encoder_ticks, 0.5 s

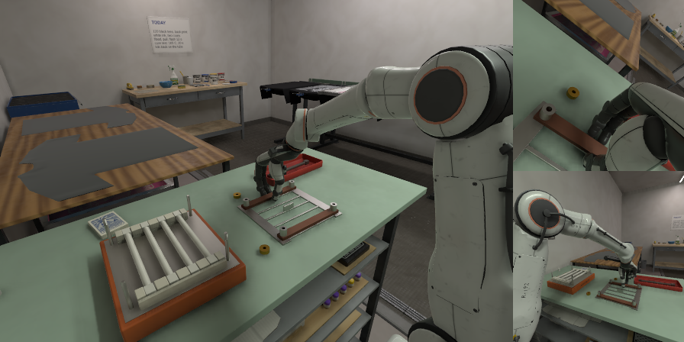R joints 19 11 103 12 38 -45, 660 -140 22, -2 0 -100, 100 1 -2, 24, tips 22 44 177, 34 91 178, 9 88 178, -14 57 94, -30 55 85. Torso joints 351. Base. Camera 57 355 468, 73 -53 -42, -60 -80 -2
2267,2179,3222,2186,2482,1541,24,22,44,177,34,91,178,9,88,178,-14,57,94,-30,55,85,351,0,0,2048

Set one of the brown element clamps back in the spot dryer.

2266,2180,3223,2179,2484,1545,5,22,53,175,33,82,177,8,82,177,-14,58,91,-30,56,83,351,0,0,2048
